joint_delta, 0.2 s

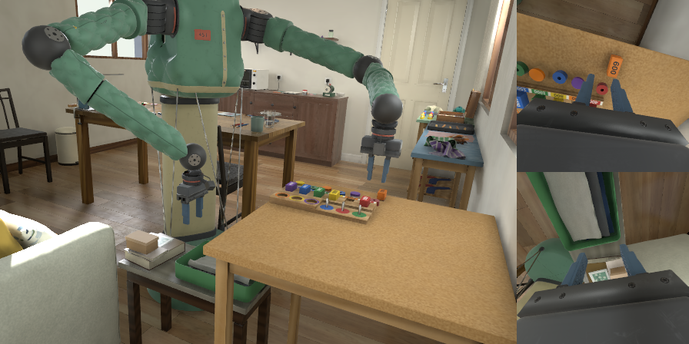R joints 72 45 -122 109 -123 54 45, 567 -223 641, 0 0 -100, 56 -83 0, 60. L joints 69 37 -84 77 75 -80 -14, 901 247 832, 0 0 -100, 82 57 0, 31. Torso joints 758. Base. Camera 1693 -609 1151, -84 47 -28, 47 88 5

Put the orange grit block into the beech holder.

L491504503478498511476500 B500500500
